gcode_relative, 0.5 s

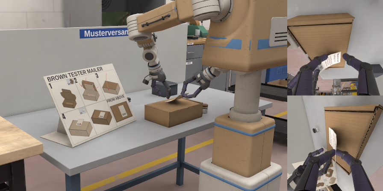R 359 -24 130, 68 28 -68, -70 -2 -71, 0, tips 0 -5 146, 0 7 146. L 430 45 121, 2 -42 -91, 100 3 1, 39, tips 0 28 146, 0 -28 147. Base. Camera -740 1231 548, 72 -65 -25, -67 -75 2

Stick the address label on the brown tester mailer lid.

T1 G91 G1 X-7.2 Y-0.8 Z-28.7 A0.0 B0.0 C0.0 S0.4
T1 M100 (thumb) 0.0 1.4 -1.3
T1 M100 (index) 0.0 -1.8 -1.9
T2 G91 G1 X-6.3 Y-12.8 Z-5.7 A0.1 B-0.9 C0.0 S39.5
